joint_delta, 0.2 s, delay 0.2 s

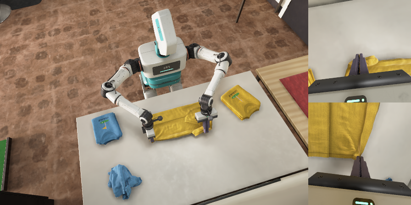R joints 117 38 -118 87 -77 72 -46, 570 -233 46, 22 0 -97, 97 1 22, 3. L joints 122 19 -121 74 -72 67 51, 629 125 103, 38 0 -93, 2 -100 0, 3. Torso joints 201. Base. Camera 1015 -242 1344, -49 7 -87, 26 96 -7

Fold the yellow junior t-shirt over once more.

R542563485638422458591499 L597557491681490498603497 T501 B500500500
